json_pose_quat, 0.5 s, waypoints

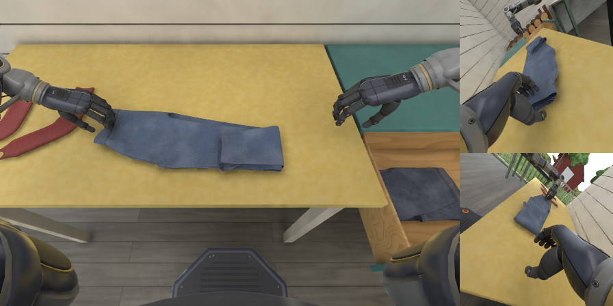R 446 -309 908, 1 18 -98, 4 98 18, 60, tips 15 9 124, 21 84 125, 4 84 125, -13 84 122, -28 87 109. L 487 377 836, 0 -24 -97, 1 97 -24, 47, tips 15 -16 124, 21 -78 125, 4 -78 125, -13 -78 121, -27 -80 109. Base. Head 0 58. Camera 102 0 1313, 53 0 -85, 0 -100 0
{"right": {"position": [0.446, -0.309, 0.908], "rotation": [0.002, 0.020, 0.996, 0.089], "gripper": 0.060, "thumb": [0.015, 0.009, 0.124], "index": [0.021, 0.084, 0.125], "middle": [0.004, 0.084, 0.125], "ring": [-0.013, 0.084, 0.122], "little": [-0.028, 0.087, 0.109]}, "left": {"position": [0.487, 0.377, 0.836], "rotation": [0.000, 0.005, 0.992, -0.122], "gripper": 0.047, "thumb": [0.015, -0.016, 0.124], "index": [0.021, -0.078, 0.125], "middle": [0.004, -0.078, 0.125], "ring": [-0.013, -0.078, 0.121], "little": [-0.027, -0.080, 0.109]}, "base": [0.000, 0.000, 0.000], "head": [0.000, 1.012]}

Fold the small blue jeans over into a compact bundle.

{"right": {"thumb": [0.015, 0.010, 0.124], "middle": [0.004, 0.085, 0.125], "ring": [-0.013, 0.085, 0.122]}, "left": {"position": [0.479, 0.379, 0.837], "rotation": [0.000, 0.005, 0.993, -0.122], "gripper": 0.048, "ring": [-0.013, -0.079, 0.121]}, "head": [-0.002, 1.011]}
